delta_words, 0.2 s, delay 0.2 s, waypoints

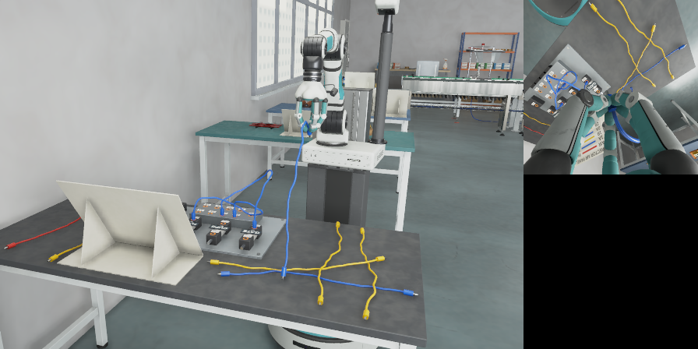R 158 264 1426, -3 100 -9, -37 -10 -93, 11, tips 0 -11 144, 11 -4 146, 10 11 145, -10 12 145, -11 -4 146. Base. Camera 1499, 0 29 96, 100 -1 0

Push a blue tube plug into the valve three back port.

R left 20 up 96 near 52 tipnear 13 ccw 2 tipleft 4 close 1t500517488i468511473m478475475r521476476l532511473 B500500500
